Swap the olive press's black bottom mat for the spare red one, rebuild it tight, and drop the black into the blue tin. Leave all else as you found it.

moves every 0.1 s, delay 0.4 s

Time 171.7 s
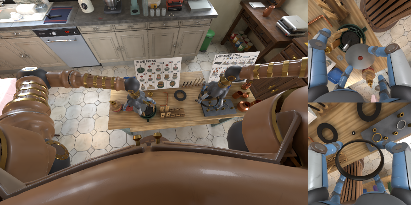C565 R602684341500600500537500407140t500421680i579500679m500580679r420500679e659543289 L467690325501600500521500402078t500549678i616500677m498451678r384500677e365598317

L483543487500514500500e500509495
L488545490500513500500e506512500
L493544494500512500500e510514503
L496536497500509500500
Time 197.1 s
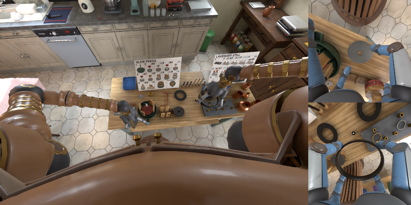C565 R602684341500600500537500407140t500421680i579500679m500580679r420500679e659543289 L449725311500600500472500404094t500557679i646500657m500443679r354500657e356608303

L499514499
L499514499
L498512499
L499508499
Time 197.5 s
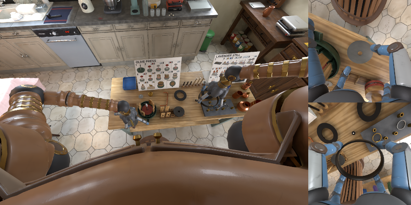C565 R602684341500600500537500407140t500421680i579500679m500580679r420500679e659543289 L449727312500600500473500404094t500557679i646500657m500443679r354500657e357609303

L499505499
hold
L499501499
hold
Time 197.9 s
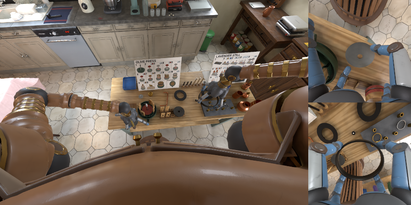C565 R602684341500600500537500407140t500421680i579500679m500580679r420500679e659543289 L448733312500600500472500404094t500557679i646500657m500443679r354500657e358613302

Lt500495500m500506500
Lt500489500m500511500
Lt500488500m500511500
Lt500495499i500500501m500508498r502500502
Lt500490497i497500503m500515496r507500506
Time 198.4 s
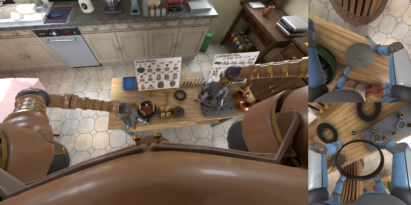C565 R602684342500600500537500407140t500421680i579500679m500580679r420500679e659543289 L448735312500600500473500404094t500557679i646500657m500444679r354500657e358613302

Lt500486495i492500506m500520493r508500506
Li493500506r508500506
Li492500506r508500506
Li492500506r508500505
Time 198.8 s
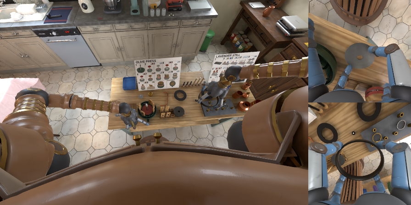C565 R602684342500600500537500407140t500421680i579500679m500580679r420500679e659543290 L448734312500600500473500404078t500549679i646500657m500452679r354500658e358613302

Li492500506r508500505
Li492500505r508500505
L499500499i492500505r508500505
L499498499i492500505r508500505
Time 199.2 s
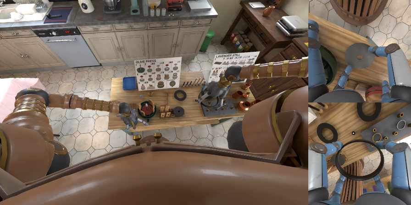C565 R602684342500600500537500407140t500421680i579500679m500580679r420500679e659543290 L448734312500600500472500404078t500549679i639500663m500452678r364500665e358613302

L499490499i492500505r509500504
L500479499i491500504r508500504e496486505
L500467499e494479507
L500455499500499500500e491475506
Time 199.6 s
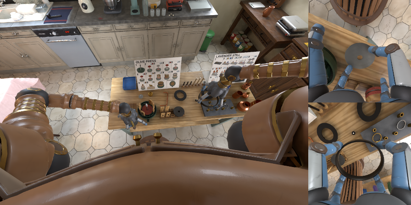C565 R602684342500600500537500407140t500421680i579500679m500580679r420500679e659543289 L448734312500600500472500404078t500549679i628500670m500452678r374500672e358613302

L502450500500496500500i498500501e491476504
L505450503500491500500e493481503
L511453508499486500500e498488505
L518457513499483500500e507496510
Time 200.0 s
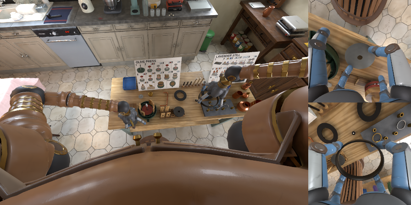C565 R602684341500600500537500407140t500421680i579500679m500580679r420500679e659543289 L449726312500600500473500404077t500549679i618500676m499452678r383500676e356608303

L526462518500482500500e516503517
L531468522500482500500e523508522
L534473525500483500500e529511524
L537479527500483500500e533511526
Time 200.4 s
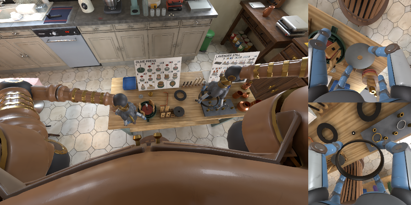C565 R602683341500600500537500407140t500421680i579500679m500580679r420500679e659543289 L451704314500600500485500401077t500549679i616500677m499452678r384500677e353600304

L537488526501483500500e536514524
L535499525501483500500e535517520
L527508519501486500500e528516513
L516513511501491499500e517513505
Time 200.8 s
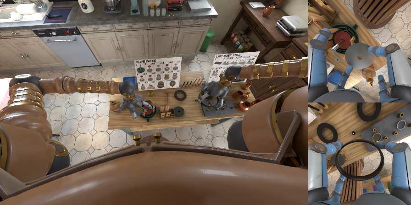C565 R602684341500600500537500407140t500421680i579500679m500580679r420500679e659543289 L464689323500600500513500401077t500549679i616500677m499452678r384500677e362602313

L506511504501496499500
hold
hold
hold
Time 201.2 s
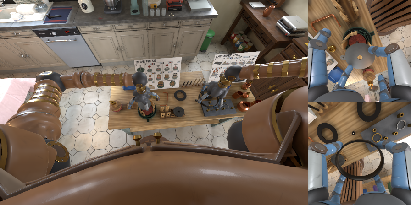C565 R602684341500600500537500407140t500421680i579500679m500580679r420500679e659543289 L479688334499600499537499407077t500549679i616500677m499452678r384500677e376609321

hold
L500501499
L500504499
L499509498
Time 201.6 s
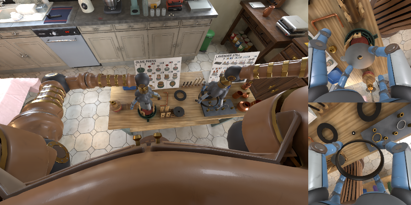C565 R602684341500600500537500407140t500421680i579500679m500580679r420500679e659543289 L481691336500600500540500409077t500549679i616500677m499452678r384500677e378611321

L499513498
L499520499
L499527499e503511496
L499530499e503512495
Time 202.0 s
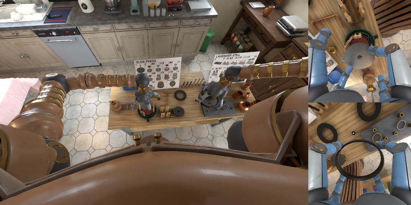C565 R602684341500600500537500407140t500421680i579500679m500580679r420500679e659543289 L481692336500600500540500408077t500549679i616500677m499452678r384500677e378612321

L499531499e504513494
L499532498e505513494
L499531498e505513495
L499526499e504511496
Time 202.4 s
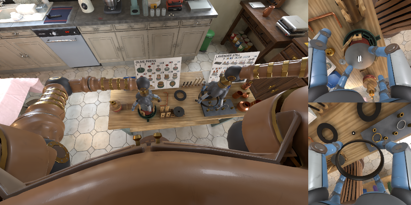C565 R602684341500600500537500407140t500421680i579500679m500580679r420500679e659543289 L481702336500600500540500408077t500549679i616500677m499452678r384500677e379616319

L499520499e504509496
L499514498e503506497
L499507499e502503499
L499502499e501501500
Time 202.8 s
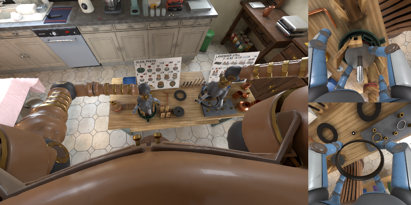C565 R602684341500600500537500407140t500421680i579500679m500580679r420500679e659543289 L481716336500600499540500408077t500549679i616500677m499452678r384500677e382622317

Le501501500
hold
hold
L499500499t500488496i503500499m501517494r497500499
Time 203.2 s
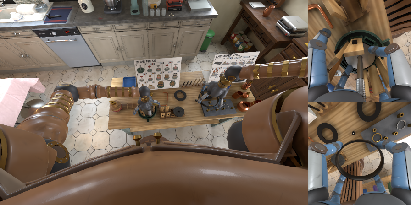C565 R602684341500600500537500407140t500421680i579500679m500580679r420500679e659543289 L481723336500600500540500408077t500549679i616500677m499452678r384500677e383625315

Lt500494498i514500493m501509497r486500492
Lt500502500i517500491m501498500r483500490
Lt500504500i521500487m501495500r479500487
Lt500505500i516500489m501494501r481500486
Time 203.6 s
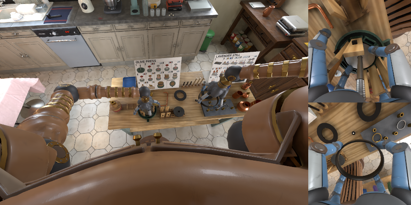C565 R602684341500600500537500407140t500421680i579500679m500580679r420500679e659543289 L481724336500600500540500408077t500549679i616500677m499452678r384500677e383625315

Lt500503500i512500491
Li506500494r495500495
Li504500496m500496501r495500496
Ri466504496r538503495 Lr495500496
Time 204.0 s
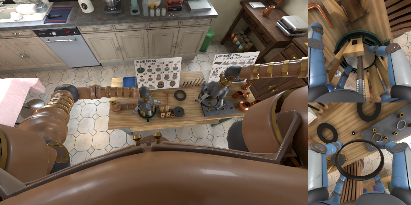C565 R602684341500600500537500407140t500421680i579500679m500580679r420500679e659543289 L481724336500600500540500408082t500552679i637500665m500450678r363500665e383625315

Lm500495501
Lt500502501r497500497
Lm500494501
hold
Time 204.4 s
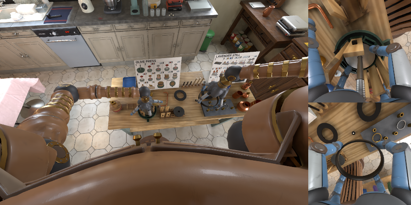C565 R602684341500600500537500407140t500421680i579500679m500580679r420500679e659543289 L481724336500600500540500408084t500552678i645500658m500449678r358500661e383625315

L499495499m500494501
L499485499
L499472499m500498500e495488506
L498461499t500499500m500502500e493482508
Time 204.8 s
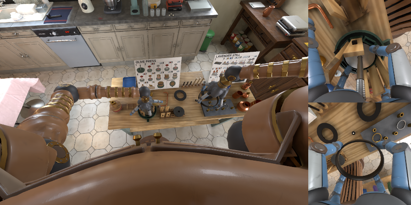C565 R602684341500600500537500407140t500421680i579500679m500580679r420500679e659543289 L481724336500600500540500408084t500552679i646500657m500449678r354500658e383625315

L490458500t500506500m500497500e487479505
L478461502t500511500m500491500e478477499
L465469503t500513500m500488500e469477491
L455478504e463478483
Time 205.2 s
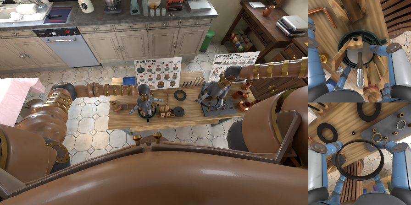C565 R602684341500600500537500407140t500421680i579500679m500580679r420500679e659543289 L481715336500600500540500408091t500554679i646500657m500444679r354500657e381622316

L449485504500499500500e461478477
L447489504e462478474
L447492505e465478473
L447494505e468479472
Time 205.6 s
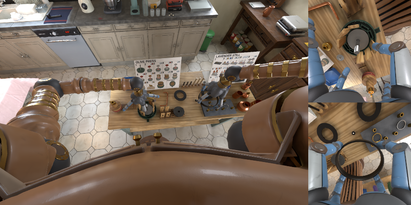C565 R601684341500600500537500407140t500421680i579500679m500580679r420500679e659543289 L469699337500600500540500408111t500566679i646500657m500435679r354500657e371613315

L447496505e470481470
L447498505e473481470
L447502505
L447505505
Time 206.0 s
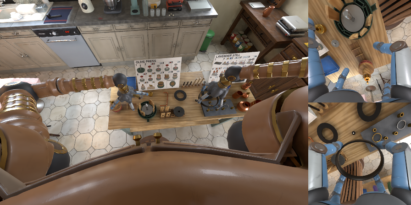C565 R602684341500600500537500407140t500421680i579500679m500580679r420500679e659543289 L447695339501600501541500409115t500568679i646500657m500433679r354500657e354603303

L452512504
L461521503e492499483
L475529502e499508492
L488534501e504516498
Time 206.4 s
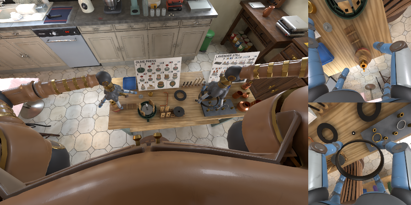C565 R602684341500600500537500407140t500421680i579500679m500580679r420500679e659543289 L424695342501600500541500409115t500568679i646500657m500433679r354500657e341595289

L497531499
L500523499
L501514498
hold
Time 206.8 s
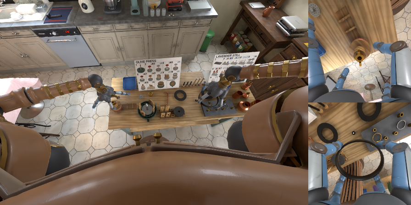C565 R602684342500600500537500407140t500421680i579500679m500580679r420500679e660543289 L409706344501600500541500409115t500568679i646500657m500433679r354500657e337594280

L500500499
hold
hold
hold
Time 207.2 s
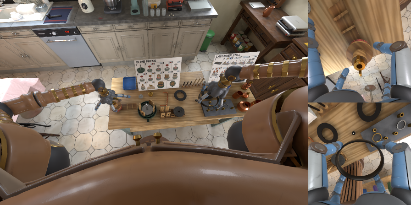C565 R602684341500600500537500407140t500421680i579500679m500580679r420500679e659543289 L409715344500600500541500409115t500568679i646500657m500433679r354500657e339601279

L500504499
L499508499
L499514499
L499518500
L499520499e506509505
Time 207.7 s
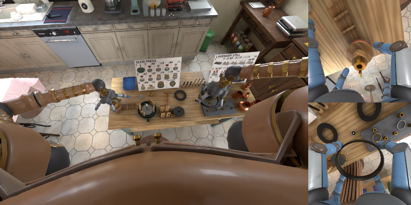C565 R602684341500600500537500407140t500421680i579500679m500580679r420500679e659543289 L409715344500600500541500409115t500568679i646500657m500433679r354500657e339601279

L499521499
L499520499
L499519499
L500515499500501500500
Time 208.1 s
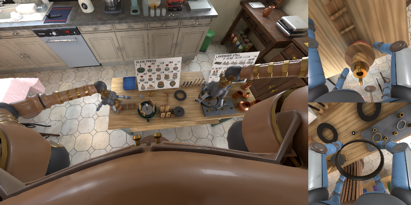C565 R602684341500600500537500407140t500421680i579500679m500580679r420500679e659543289 L409722344500600500541500409115t500568679i646500657m500433679r354500657e340605279

L500510499
L500504499
hold
hold
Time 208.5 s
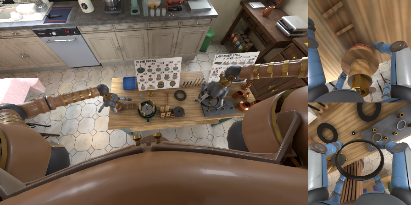C565 R602684341500600500537500407140t500421680i579500679m500580679r420500679e659543289 L409731344500600500541500409115t500568679i646500657m500433679r354500657e343610280

Lt500497500m500503500
Lt500491500m500509500
L499500499t500488500m500512500
Lt500487500m500512500
Lt500499499m500513499
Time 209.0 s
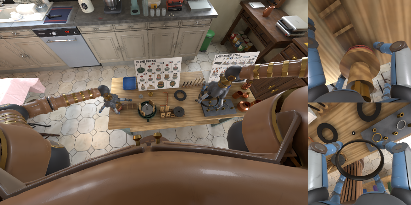C565 R602684341500600500537500407140t500421680i579500679m500580679r420500679e659543289 L409733344500600500540500408115t500568679i646500657m500433679r354500657e344611280

Lt500493498i499500501m500509498r501500501
Lt500480493i494500505m500527491r506500505
Lt500467489i492500506m500541483r507500506
Rt499518498i466503496r538504495 Lt500465487i492500506m500545480r508500506
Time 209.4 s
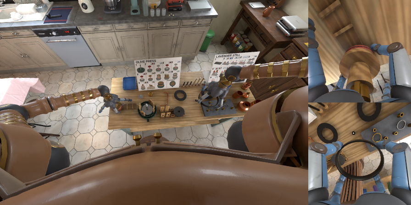C565 R602684341500600500537500407140t500421680i579500679m500580679r420500679e659543289 L409733344500600500540500408097t500558680i646500657m500442680r354500657e344611280

Lt500465487i492500506m500546480r508500506
L500499499i492500505r508500506
Li492500505r508500505
Lt500466488i492500505r508500505
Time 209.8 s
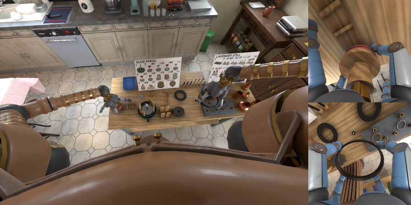C565 R602684341500600500537500407140t500421680i579500679m500580679r420500679e659543289 L409733344500600500540500408094t500557679i640500662m500444679r359500662e344611280

Li493500504r508500505
L500498499i493500504r508500505
L500496499i493500504r509500505
L499494499
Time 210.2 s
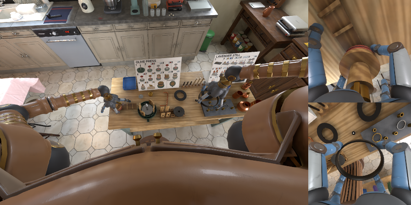C565 R602684341500600500537500407140t500421679i579500679m500580679r420500679e659543289 L409733344500600500540500408093t500557678i630500668m500444679r369500669e344611280

L499492499i495500503r505500502
L500488499i494500503r504500502
L500484499
L500481499e496489503
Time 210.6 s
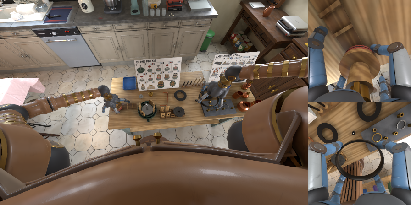C565 R602684341500600500537500407140t500421679i579500679m500580679r420500679e659543289 L409733344500600500540500408093t500557678i622500673m500444679r379500675e344611280

L499480499e496487503
L499478499e496488502
L499477499e495488501
L500479499e496489502
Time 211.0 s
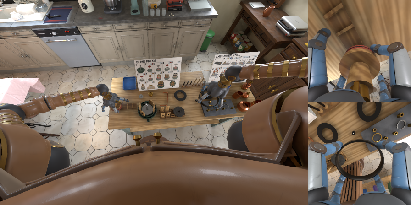C565 R602684341500600500537500407140t500421679i579500679m500580679r420500679e659543289 L409728344500600500540500408093t500557678i616500677m500444679r384500677e343609280

L500482499e498491502
L499487499e499493502
L499491499e499495502
Le500499502
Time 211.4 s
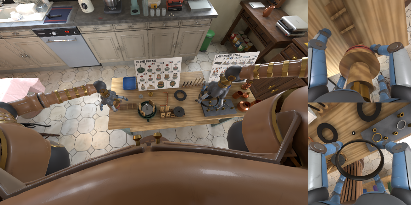C565 R602683341500600500537500407140t500421679i579500679m500580679r420500679e659543289 L409719344500600500540500408093t500557678i616500677m499444679r384500677e340603280

hold
hold
hold
L502494499
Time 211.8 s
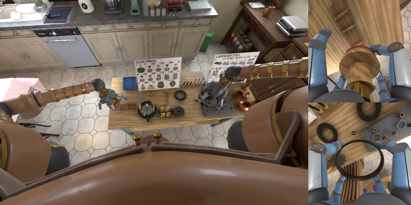C565 R602684341500600500537500407140t500421679i579500679m500580679r420500679e659543289 L409714344500600500540500408093t500557678i616500677m499444679r384500677e339600280

L505490498
L510485497
L516481497
L524477496e505495514
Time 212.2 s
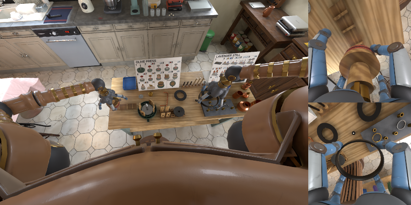C565 R602683341500600500537500407140t500421679i579500679m500580679r420500679e659543289 L409714344500600500540500408093t500557678i616500677m499444679r384500677e339600279

L531476495e508496519
L536478495e511499523
L538480495e514503524
L540482494e517506525
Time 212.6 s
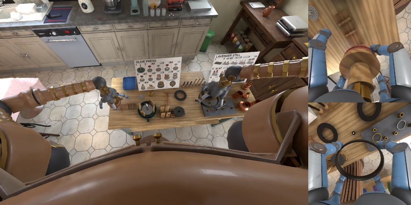C565 R602683341500600500537500407140t500421679i579500679m500580679r420500679e660543289 L415708343500600500540500409093t500557678i616500677m499444679r384500677e339599281

L540483493e519506526
L540484493e521507527
L540486494e523507528
L541487494e525508528
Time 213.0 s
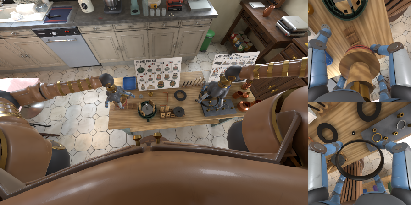C565 R602684341500600500537500407140t500421679i579500679m500580679r420500679e659543289 L431699341500600500540500409093t500557678i616500677m499444679r384500677e343599290

L541488494e527508528
L541489493e529508527
L541491493e531509526
L540494494e532510524
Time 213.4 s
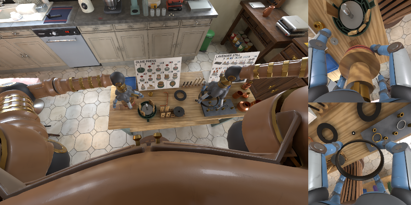C565 R602684341500600500537500407140t500421679i579500679m500580679r420500679e659543289 L449693339500600500540500409093t500557678i616500677m499444679r384500677e352602301

L537499493m502546479e532511521
L531502495e527510517
L524505495e522509512
L514505496e514507506
